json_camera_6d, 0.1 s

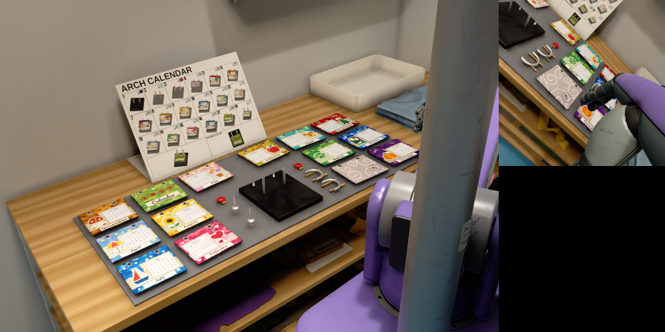R 461 -81 1252, 7 85 52, -67 -35 66, 86, tips 15 -3 122, 23 98 121, 6 98 123, -9 32 78, -19 32 71. Base. Camera 785, -6 -86 -51
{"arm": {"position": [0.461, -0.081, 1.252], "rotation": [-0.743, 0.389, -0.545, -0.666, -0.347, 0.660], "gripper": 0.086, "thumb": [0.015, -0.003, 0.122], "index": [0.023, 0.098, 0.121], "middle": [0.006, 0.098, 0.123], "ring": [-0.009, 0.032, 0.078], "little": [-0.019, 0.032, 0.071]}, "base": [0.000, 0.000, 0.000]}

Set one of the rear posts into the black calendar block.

{"arm": {"position": [0.428, -0.069, 1.251], "rotation": [-0.649, 0.439, -0.621, -0.758, -0.299, 0.580], "gripper": 0.067, "thumb": [0.015, 0.008, 0.122], "index": [0.023, 0.089, 0.123], "middle": [0.006, 0.087, 0.123], "ring": [-0.009, 0.031, 0.077], "little": [-0.018, 0.032, 0.071]}, "base": [0.000, 0.000, 0.000]}
